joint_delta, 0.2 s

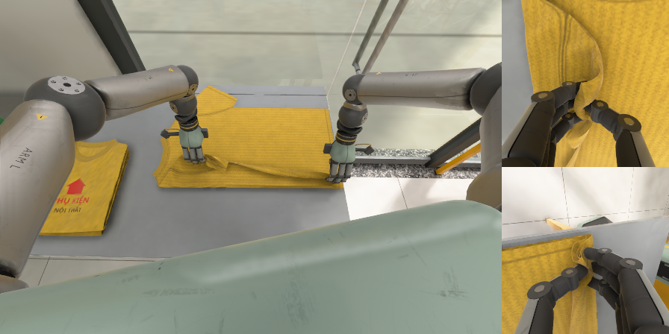R joints 76 50 -114 82 -73 14 -48, 392 -366 39, -42 10 -90, -88 18 43, 2, tips 0 -6 142, 23 6 145, 0 14 148, -23 6 145. L joints 80 2 -121 49 -69 19 -51, 564 94 43, -20 5 -98, 96 -19 -21, 1, tips 0 5 143, 23 -3 144, 0 -13 147, -23 -4 145. Torso joints 846. Base. Head -11 62. Camera 119 -15 753, 46 -9 -88, -20 -98 0

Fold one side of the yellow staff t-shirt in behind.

R498500500499502499499498t500506497i500498499m500490496r500497499 L499500499500501499500499t500493497i500501499m500511496r500500500 E501500
